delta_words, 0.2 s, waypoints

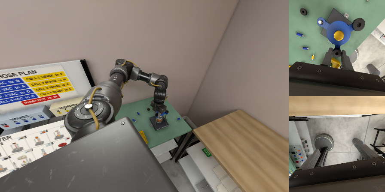R 571 314 -269, 0 100 0, 56 0 -83, 110. L 99 603 477, 0 100 0, 68 0 -74, 27. Head 56 41. Camera 1634, 0 65 76, 100 0 0

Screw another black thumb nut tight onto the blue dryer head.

R right 0 tipaway 0 L near 1 tipaway 0 close 27
